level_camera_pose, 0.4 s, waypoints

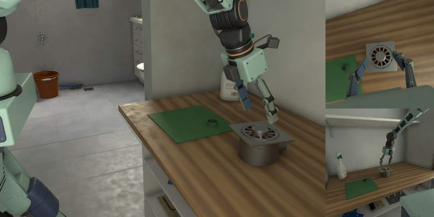R 256 303 734, 39 90 17, 40 0 -92, 89. Camera 449, 0 37 93, 100 1 0
R564576433539590517540500408089

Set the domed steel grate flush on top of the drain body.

R561566432539590517540500408089
